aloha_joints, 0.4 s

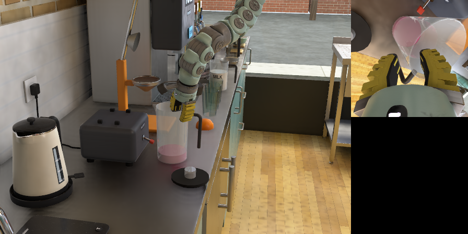R joints -26 7 -18 11 -54 -26 11, 484 230 185, 24 -25 -94, 66 -67 34, 36. Torso joints 1072. Camera 226 1534 663, 19 -92 -35, -98 -21 0
[-0.461, 0.129, -0.313, 0.199, -0.949, -0.459, 0.199, 0.41, 1.072]

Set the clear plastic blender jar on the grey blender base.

[-0.478, 0.199, -0.253, 0.070, -0.862, -0.376, 0.463, 0.40, 1.072]
